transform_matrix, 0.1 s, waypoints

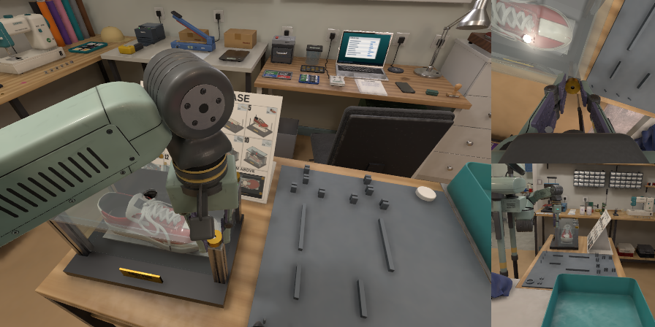R 440 95 192, 0 -1 -100, 25 -97 1, 24. Base. Head 9 41. Camera 239 12 534, 74 11 -66, 15 -99 0
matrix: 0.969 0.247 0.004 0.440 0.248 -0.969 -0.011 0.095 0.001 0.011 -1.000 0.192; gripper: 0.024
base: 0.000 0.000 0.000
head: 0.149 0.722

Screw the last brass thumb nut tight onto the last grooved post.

matrix: 0.967 0.256 0.003 0.440 0.256 -0.967 -0.004 0.095 0.002 0.005 -1.000 0.192; gripper: 0.036
head: 0.133 0.722
